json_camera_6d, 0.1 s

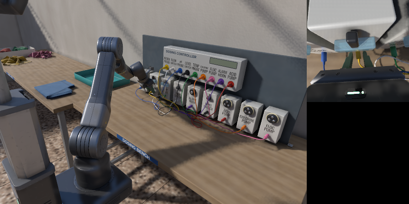R -14 -79 1458, 38 59 72, 71 31 -63, 30. Base. Camera 615, 1 -90 -43
{"arm": {"position": [-0.014, -0.079, 1.458], "rotation": [0.592, -0.747, 0.303, 0.712, 0.310, -0.630], "gripper": 0.030}, "base": [0.000, 0.000, 0.000]}

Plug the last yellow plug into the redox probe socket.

{"arm": {"position": [-0.015, -0.081, 1.456], "rotation": [0.592, -0.747, 0.303, 0.712, 0.309, -0.630], "gripper": 0.030}, "base": [0.000, 0.000, 0.000]}
